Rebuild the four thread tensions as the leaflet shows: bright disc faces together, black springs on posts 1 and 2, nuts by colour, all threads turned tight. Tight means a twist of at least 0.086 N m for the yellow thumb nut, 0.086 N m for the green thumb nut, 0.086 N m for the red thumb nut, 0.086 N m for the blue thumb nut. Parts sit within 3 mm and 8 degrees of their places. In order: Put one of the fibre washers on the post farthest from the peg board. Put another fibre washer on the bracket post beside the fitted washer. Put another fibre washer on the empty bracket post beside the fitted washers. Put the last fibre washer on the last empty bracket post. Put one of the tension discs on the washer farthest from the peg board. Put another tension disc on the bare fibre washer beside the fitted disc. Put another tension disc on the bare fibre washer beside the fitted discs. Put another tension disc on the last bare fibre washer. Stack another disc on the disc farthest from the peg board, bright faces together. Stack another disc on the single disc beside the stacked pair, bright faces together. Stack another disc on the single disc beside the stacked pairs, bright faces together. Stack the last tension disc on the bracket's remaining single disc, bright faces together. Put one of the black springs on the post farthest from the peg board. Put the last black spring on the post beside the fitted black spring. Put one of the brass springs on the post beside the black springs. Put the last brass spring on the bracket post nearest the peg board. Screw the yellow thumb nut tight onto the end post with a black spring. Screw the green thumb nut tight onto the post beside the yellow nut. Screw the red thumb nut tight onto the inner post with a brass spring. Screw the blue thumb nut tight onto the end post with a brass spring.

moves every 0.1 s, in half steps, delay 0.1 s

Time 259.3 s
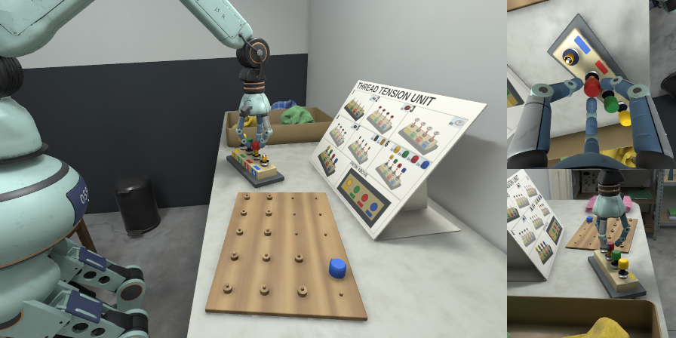C525 R499561429500600499423500564032t500476646i520512647m479512646e437444403

R500498500500384500500
R500500500500392500500
R500500500500434500500
R500500500500476500500
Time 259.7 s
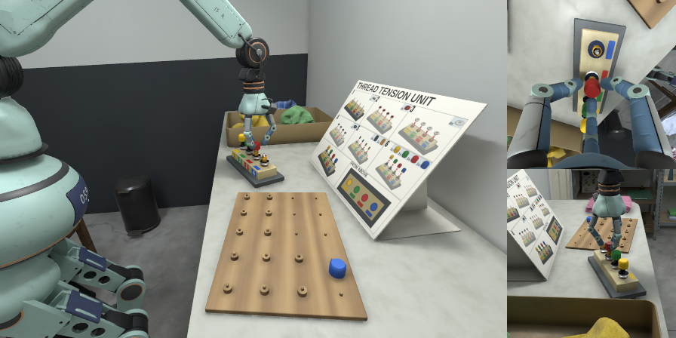C525 R499561429500600499401500489032t500476646i520512647m479512646e436443403

R500500500
hold
Rt500504500i496497500m504498500
hold
Rt500504500i496497500m504498500
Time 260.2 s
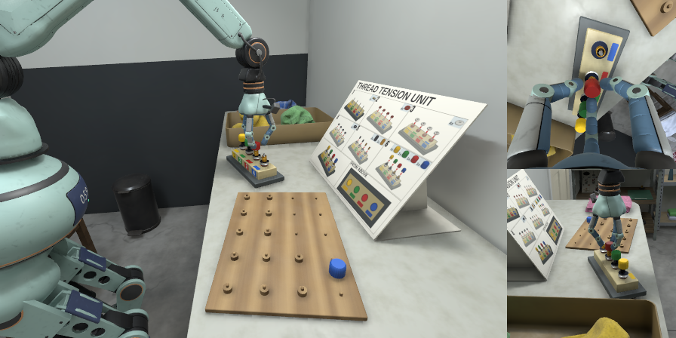C525 R499561429500600499401500484027t500479646i518511647m481511647e436443403

Rt500504500i498499500m499500500
Rt500504501i500500499m499500500
R500500500500502500500t500499500i498499499m501499499
R500500500500510500500t500504498i492495497m508495497
R500500500500548500500t500509495i485491493m514492494
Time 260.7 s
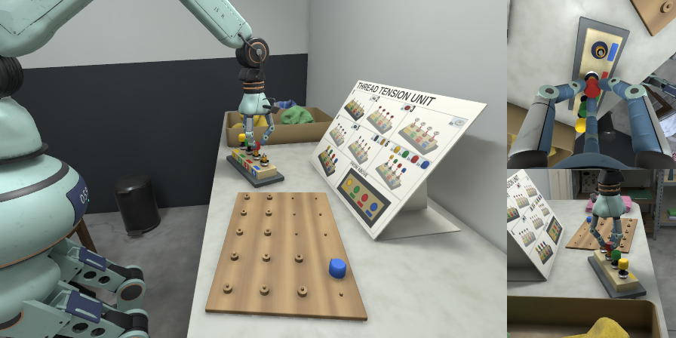C525 R499561429501600499401500485025t500482647i518511647m480511647e436443403

R500500500500590500500t500513494i482490491m517490492
R500500500500612500500t500512494
R500500500500618500500m515491492
R502500501500618500500
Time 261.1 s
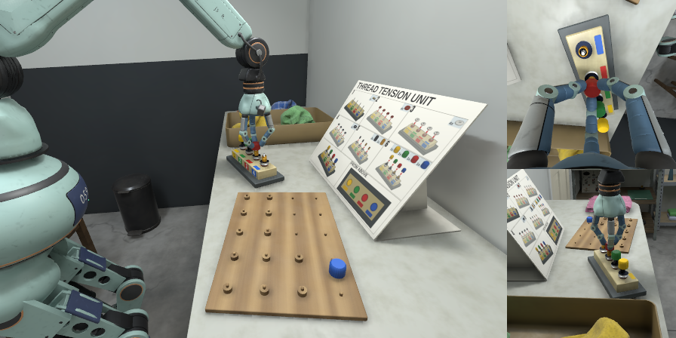C525 R499561429500600499409500541021t500483646i517509646m483510646e436443403

R502500501500618500500
R502500501500616500500
R502500501500616500500
R502500501500616500500
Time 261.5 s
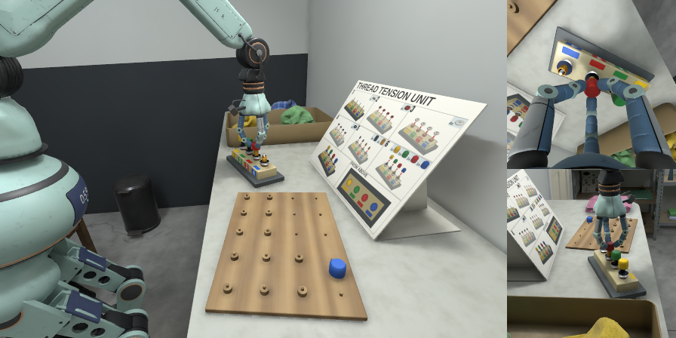C525 R499561429499600499476500597021t500483646i517508647m483510646e437444403

R503500502500618500500
R503500502500614500500
R504500500500616500500
R503500499498618499500
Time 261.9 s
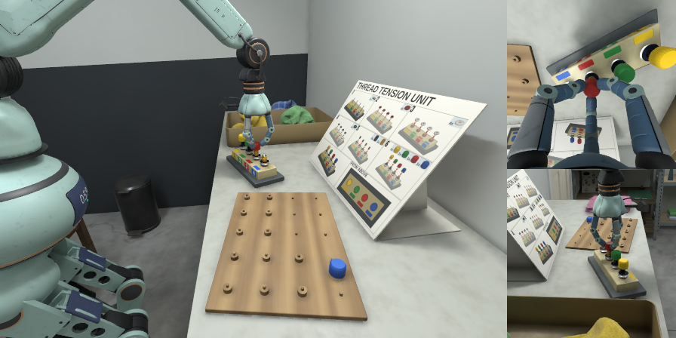C525 R499561429499600500560501580021t500482646i517508646m483509646e437444403

R503500499498618499500i482493491m514493493
R503500499501618498500
R503500499501618498500
R503500499500616500500
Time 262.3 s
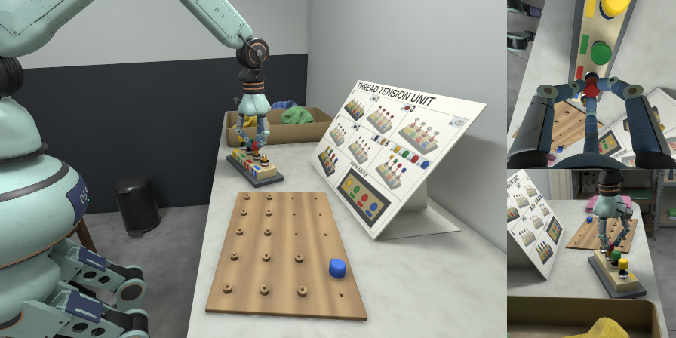C525 R499561429500600501600500504021t500482646i517508646m483509646e437443403

R503500499500616500500
R503500499500616500500
R503500499500616500500
R503500499500616500500
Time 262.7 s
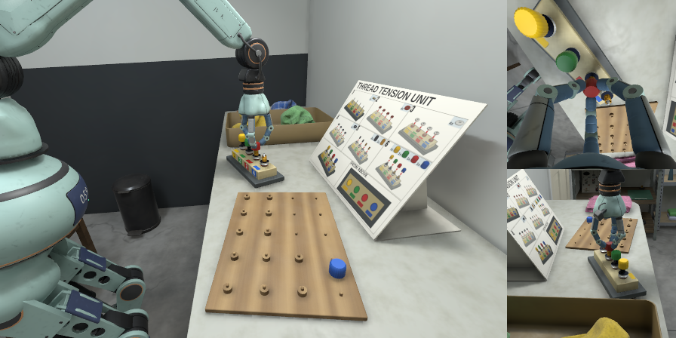C525 R499561430500600501566501425021t500482646i516508646m483509646e437443403

R501500498497616501500
R501500498497616501500
R501500498500618500500
R501500498501616498500
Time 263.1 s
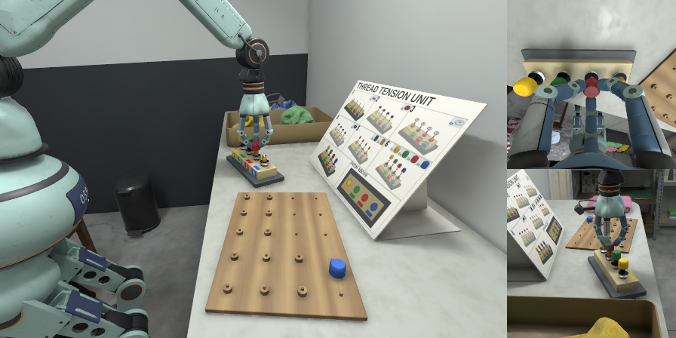C525 R499561429500600500483500402021t500482646i516508646m482509646e437444403

R501500498500608500500
R500500500500566500500
R500500500500522500500
Rt501510495i486493493m513493494
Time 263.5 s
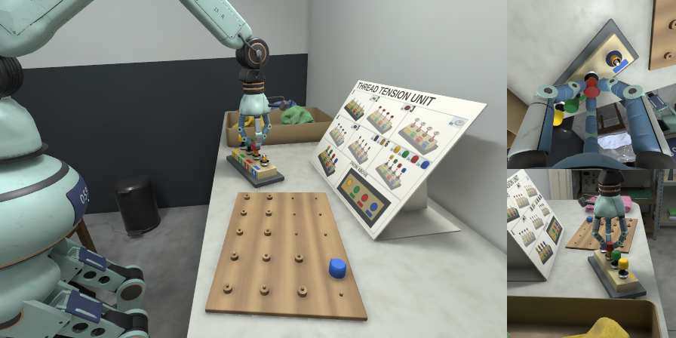C525 R499561429501600500422501438021t500482646i516509646m482509646e437443403

Rt501508496i489495494m511495495
Rt500506497i491496496m508496496
Rt500502499i497498499m503499499
Rt500499500i501500500m499500500
Rt500497500i502501500m498501500
R500500500500490500500t500497500i502502500m498501500
R500500500500450500500m498501500
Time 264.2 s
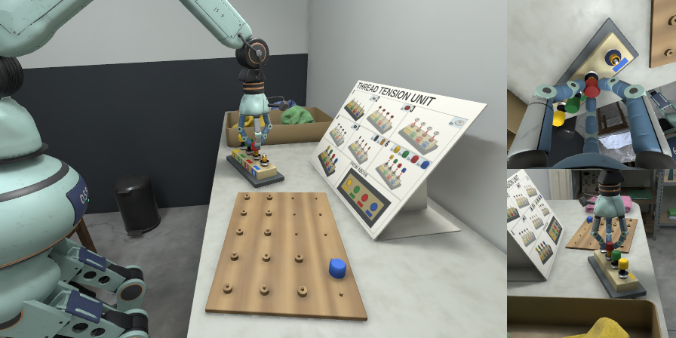C525 R499561429500600500421500439026t500480646i518510647m480510647e437443403

R500500500500408500500i501501500
R500500500500388500500t500499500i502501500m500501500
R500500500500384500500t500498501
R500500500500384500500
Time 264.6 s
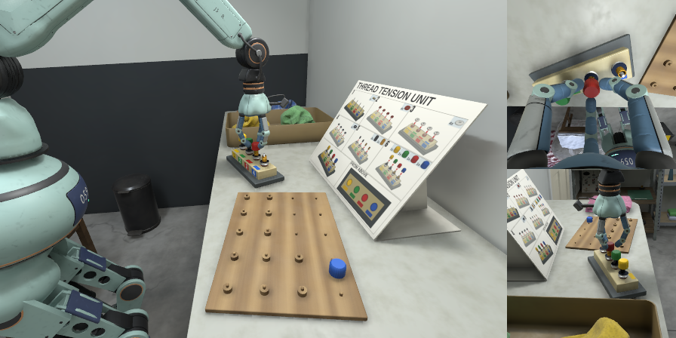C525 R499561429500600500468500405030t500478646i519511647m479511647e437443403

R500500500500384500500
R500500500500386500500
R500500500500384500500
R500500500500382500500
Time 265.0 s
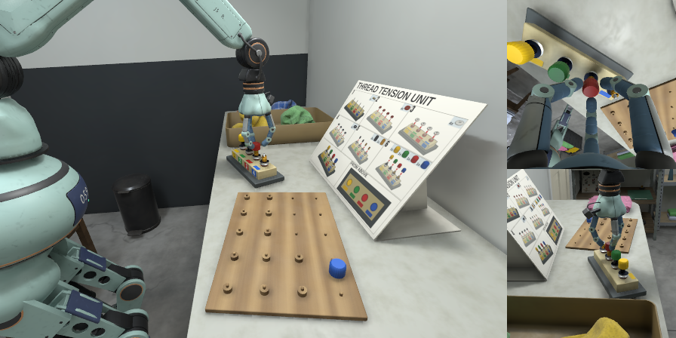C525 R499561429500600500553500415032t500476647i521512647m479512647e437443403

R500500500502382501500
R498500499502384501500
R500500500500384500500
R500500500500382500500
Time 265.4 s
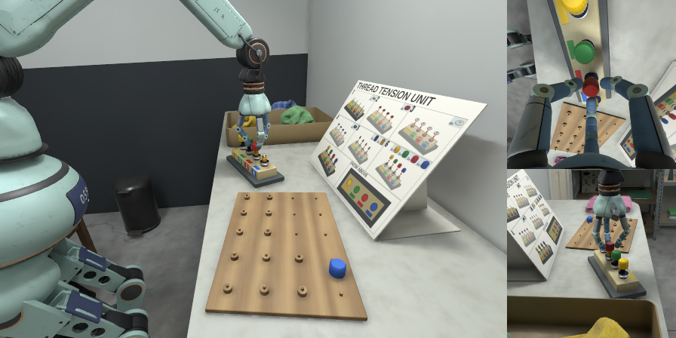C525 R499561429500600501599500488032t500476647i521512647m479512647e437443403

R500502500500384500500
R501500498500384500500
R500500500500386500500
R500500500500384500500
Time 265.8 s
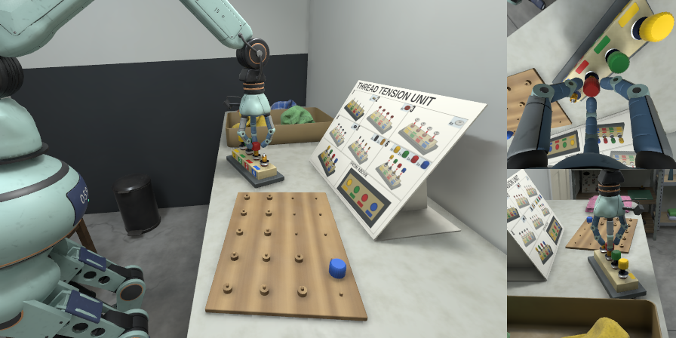C525 R499561429499600500571500570032t500476647i521512647m479512647e437444403

R500500500500384500500
R500500500500384500500
R500500500500382500500
R500500500500382500500
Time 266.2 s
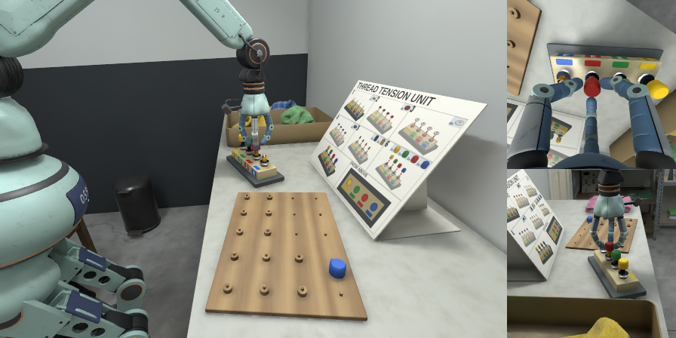C525 R499561429499600500491500600032t500476647i521512647m479512647e437444403

R500500500500382500500
R499500502500382500500
R499500502500384500500
R500500500500382500500
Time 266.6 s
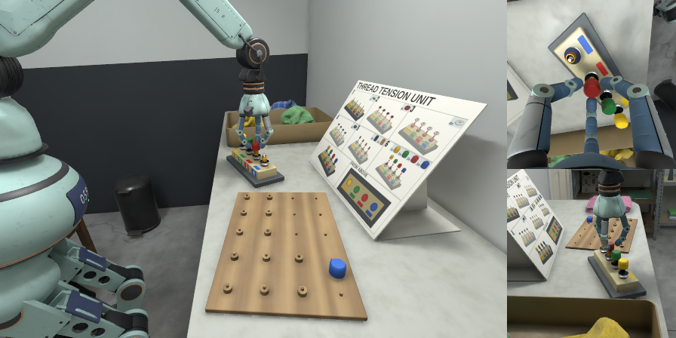C525 R499561429500600499417500556032t500476647i521512647m479512647e437444403

R500500500500392500500
R500500500502432501500
hold
hold
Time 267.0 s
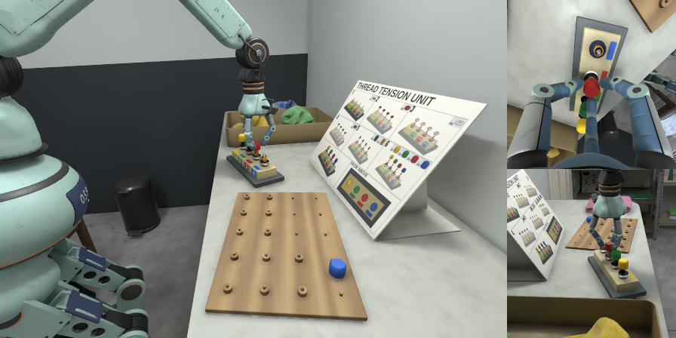C525 R499561429500600499401500486032t500476647i521512647m479512647e437444403

hold
Rt500506500i495497500m504498500
hold
Rt500506500i495497500m504498500
Rt500501500i499500500m502499500
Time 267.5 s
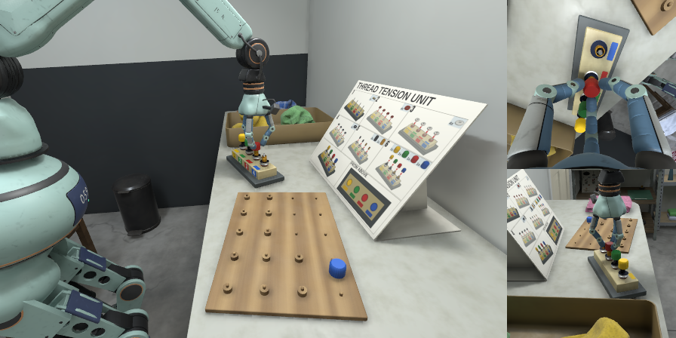C525 R499561429500600500401500485024t500481647i518510647m482511647e437444403

Rt500506497i493496496m506496497
R498500499500510500500t500511495i487493493m512493494
R498500499500550500500t500514493i483490490m517490491
R500500500498592499500
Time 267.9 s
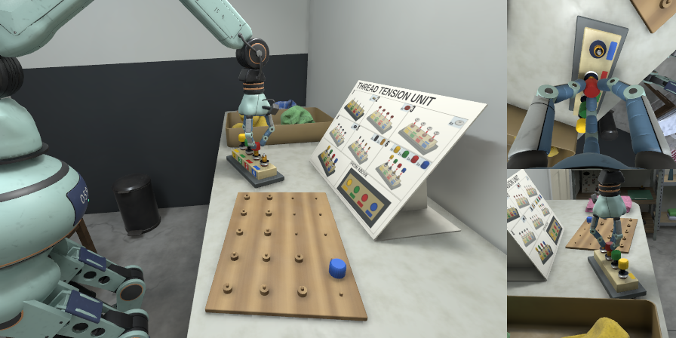C525 R499561429500600500400500493022t500482647i516509646m483510646e437444403

R500500500498610499500
R500498500500616500500
R500498500500618500500m515490491
R500500500500616500500
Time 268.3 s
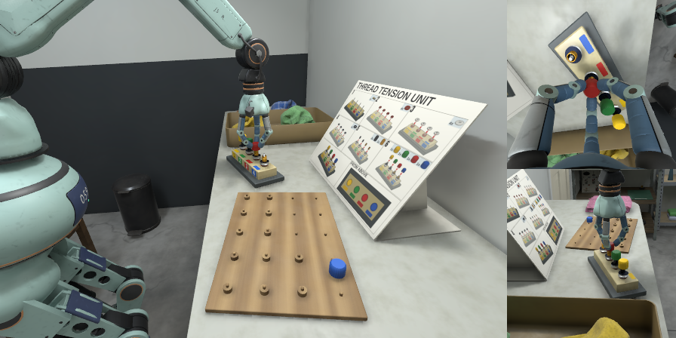C525 R499561429500600500428500570021t500482646i516509646m483510646e437444403

R500498500500616500500
R500498500500616500500
R500500500500616500500
R500498500500618500500
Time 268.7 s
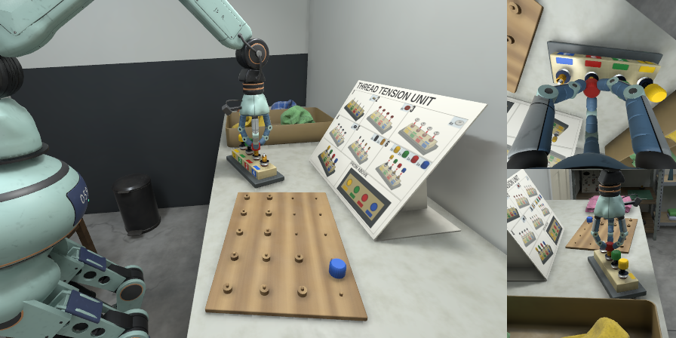C525 R499561429500600500509500600021t500482646i516509646m484510646e437444403

R501498498500616500500
R503500499500616500500
R501498498500620500500i483492492m514490492
R501498498500618500500
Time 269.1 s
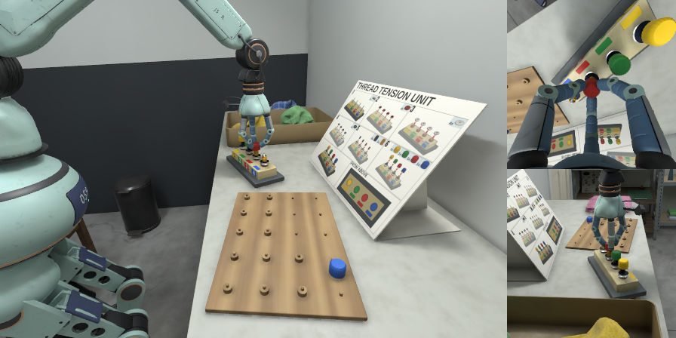C525 R499561429500600500589500546021t500482646i517508646m484510646e437444403

R501500498500618500500
R501500498500618500500
R501500498500618500500
R501500498500616500500
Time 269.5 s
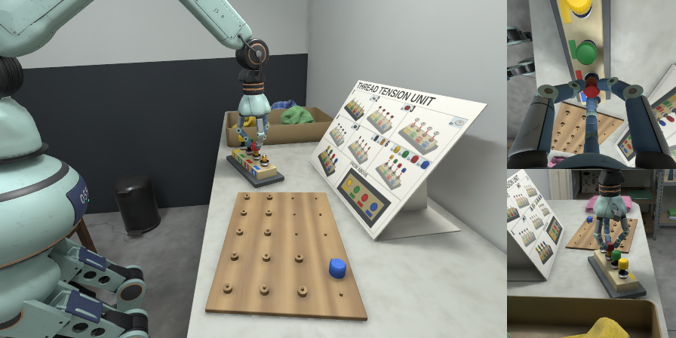C525 R499561429500600501596500471021t500482647i516508646m484509646e437444403

R501500498500618500500
R499500497500614500500
R499500497500616500500
R499500497499618502500
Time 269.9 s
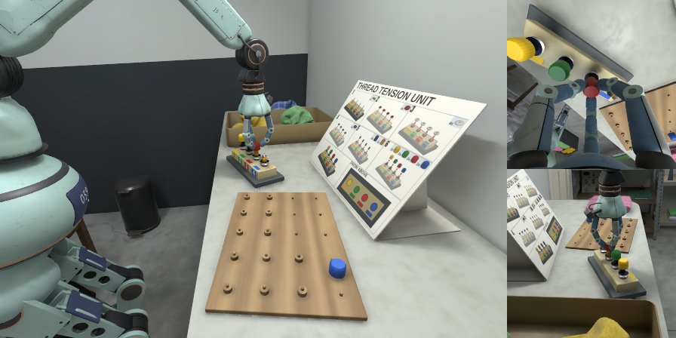C525 R499562429500600501538501407021t500482647i516508646m483509646e437443403

R499500497499618502500
R498500499500616500500
R498500499498616499500
R500500500499608502500
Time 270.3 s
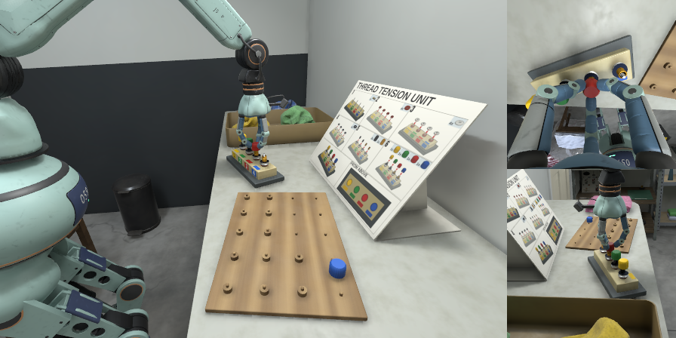C525 R499562429501600500451501413021t500481647i516508646m483509646e437443403

R500500500500566500500
R500500500500524500500
hold
hold
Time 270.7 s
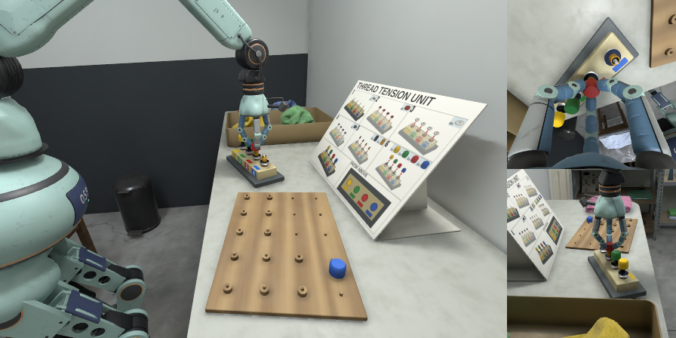C525 R499562429500600500420500440021t500482646i516509646m483509646e437443403

Rt500507497i492496496m508495496
Rt500499500i499500500m501500500
Rt500498500i502501500m498501500
R498500499500492500500t500496500i503502500m497502500
R500500500500450500500i503502500
R500500500500408500500i502501500
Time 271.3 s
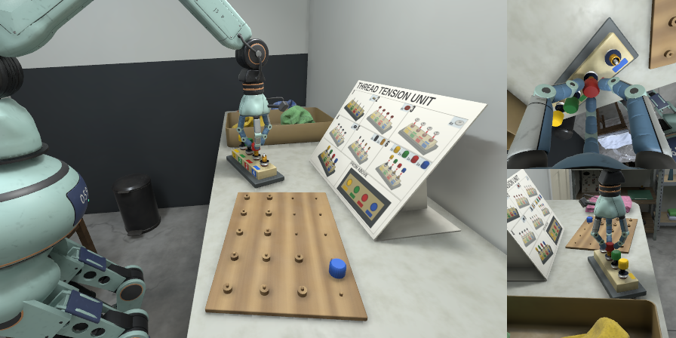C525 R499561429500600500431500428029t500478647i519511647m480511646e437443403

R500500500500388500500t500499500i502501500
R500500500500384500500t500499500
R500500500500384500500
R500500500500382500500
